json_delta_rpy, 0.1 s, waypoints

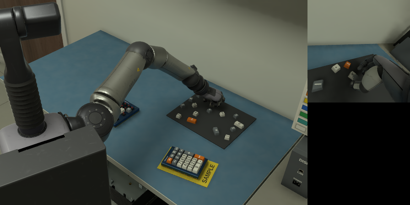R 260 -732 824, 26 -22 -94, -64 -77 0, 9, tips 14 24 91, 14 55 92, 5 36 62, -8 34 55. Base. Camera -682 65 1787, 68 -38 -62, -48 -88 1

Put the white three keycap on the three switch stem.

{"arm": {"position": {"x": 4.2, "y": -3.5, "z": -16.8}, "rotation": {"roll": 0.1, "pitch": 0.4, "yaw": 0.0}, "thumb": {"thumb_x": 0.0, "thumb_y": -0.6, "thumb_z": 0.8}, "index": {"index_x": 0.8, "index_y": -0.7, "index_z": -0.4}, "middle": {"middle_x": 0.0, "middle_y": 0.2, "middle_z": -0.2}, "ring": {"ring_x": 0.0, "ring_y": 0.0, "ring_z": -0.4}}, "base": {"forward": 0.0, "left": -0.4, "turn_left": 0.1}}
